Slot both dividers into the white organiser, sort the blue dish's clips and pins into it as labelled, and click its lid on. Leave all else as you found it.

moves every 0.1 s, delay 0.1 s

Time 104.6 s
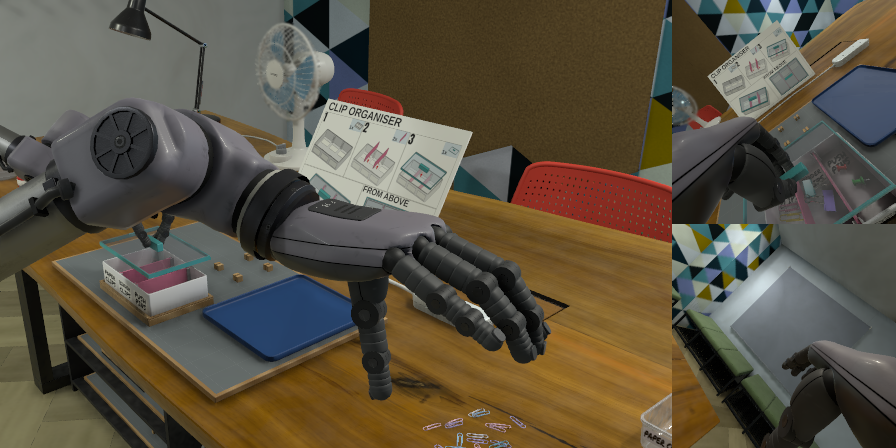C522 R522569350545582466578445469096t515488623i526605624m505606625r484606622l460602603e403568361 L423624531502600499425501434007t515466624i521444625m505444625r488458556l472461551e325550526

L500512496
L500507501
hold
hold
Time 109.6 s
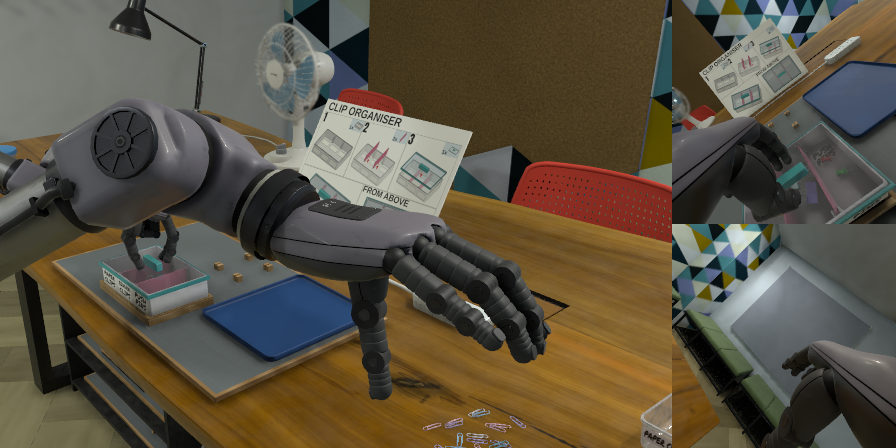C522 R522569350545583466578445469096t515488623i526605624m505606625r484606622l460602603e403568361 L423632528504600498424502435033t515478624i523430625m505430625r488459562l473461556e324557516

L500488500l500501502
L502480499
L506474498500500501500
L512473496
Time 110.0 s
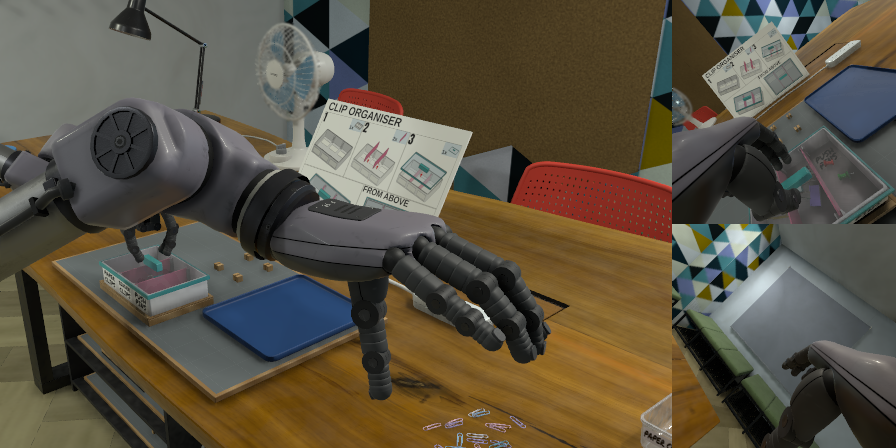C522 R522569350545583466578445469096t515488623i526605624m505606625r484606622l460602603e403568361 L423627528504600498424502435033t515477624i523430625m505430625r489460566l473463559e324554519

L519474494501500502500
L522476492501500502500
L521479491501500502500
L517484493
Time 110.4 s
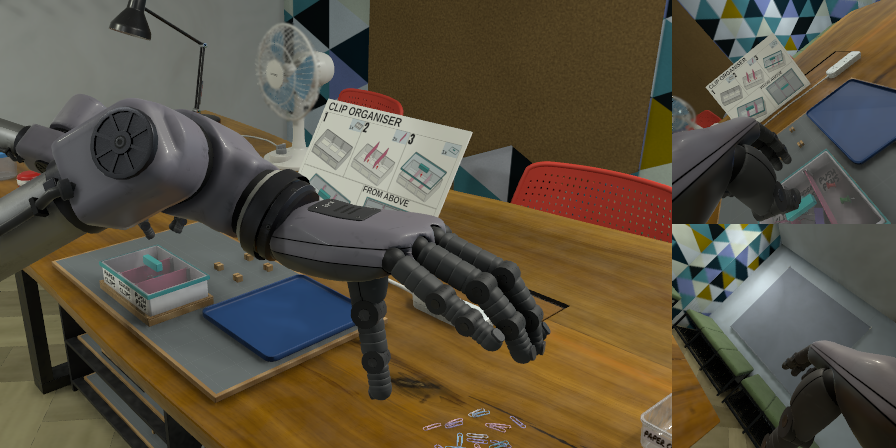C522 R522569350545583466578445469096t515488623i526605624m505606625r484606622l460602603e403568361 L429616526502600499424501435033t515477624i523430625m505430625r489460566l473463560e330556522

L513487495
L509491497
hold
hold
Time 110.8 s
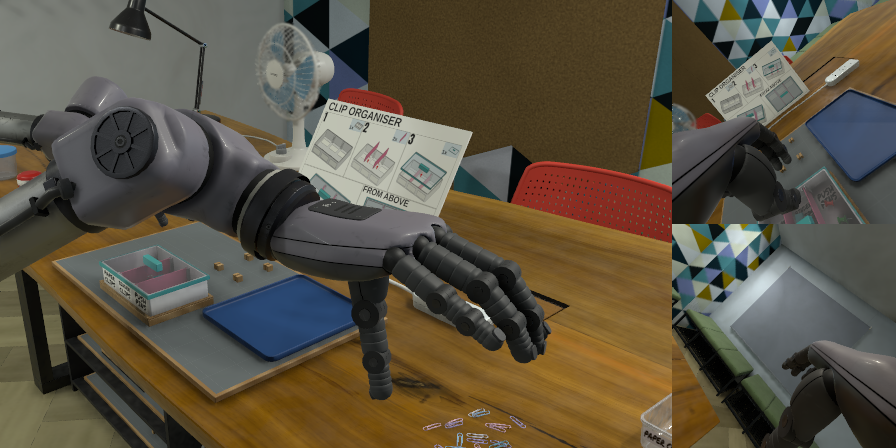C522 R522569350545582466577445469096t515488623i526605624m505606625r484606622l460602603e403568361 L436609523500600500424500435033t515477624i523430625m505430625r489460566l473463560e335561519

L500500500
hold
hold
hold
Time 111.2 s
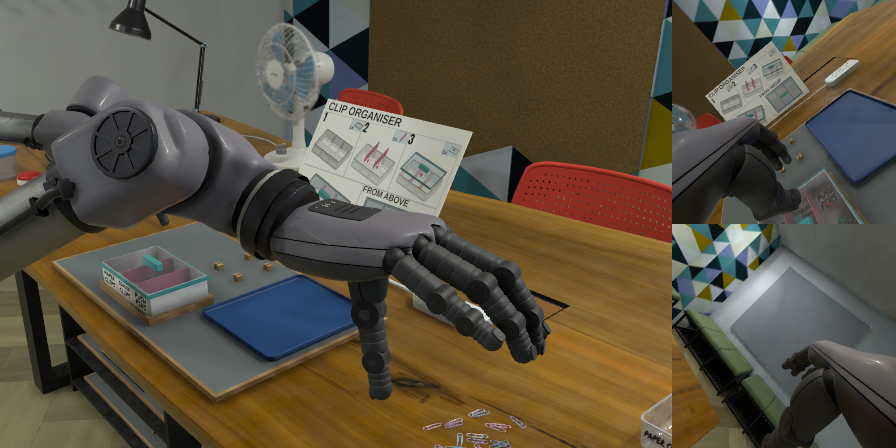C522 R522569350545583466578445469096t515488623i526605624m505606625r484606622l460602603e403568361 L436609523500600500424500435033t515477624i523430625m505430625r489460566l473463560e335561519

hold
hold
hold
hold
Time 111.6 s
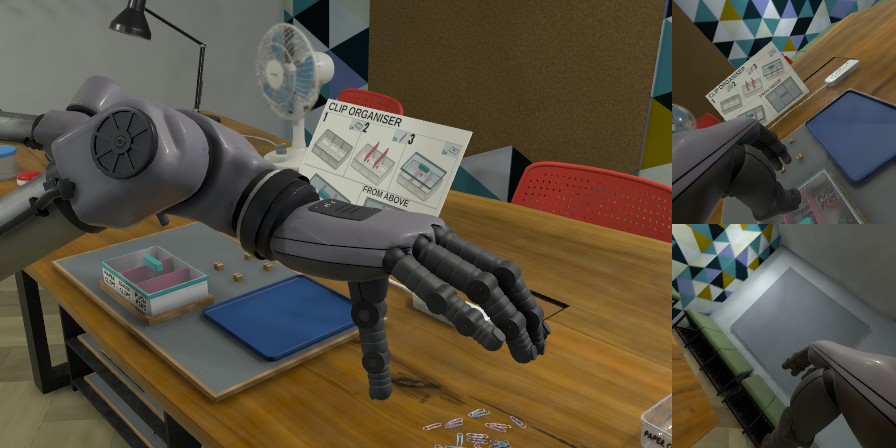C522 R522569350545583466578445469096t515488623i526605624m505606625r484606622l460602603e403568361 L436609523500600500424500435033t515477624i523430625m505430625r489460566l473463560e335561519

done
